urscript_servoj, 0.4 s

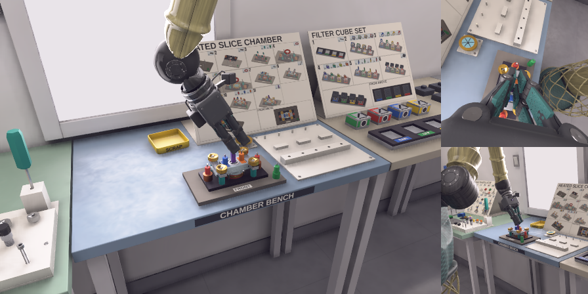R joints 138 0 3 115 -33 -51 -20, 589 -293 101, -34 -40 -85, -77 64 0, 7. Torso joints 602. Base. Camera 298 285 440, 44 -76 -48, -87 -49 -2
servoj([2.4064, 0.0059, 0.0505, 2.0044, -0.5800, -0.8894, -0.3570])
rq_move(239)
set_torso([0.602])
set_base([0.000, 0.000, 0.0000])

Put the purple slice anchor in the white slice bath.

servoj([2.3739, -0.0047, 0.0419, 2.0010, -0.5861, -0.8643, -0.3432])
rq_move(214)
set_base([0.000, 0.000, -0.0001])
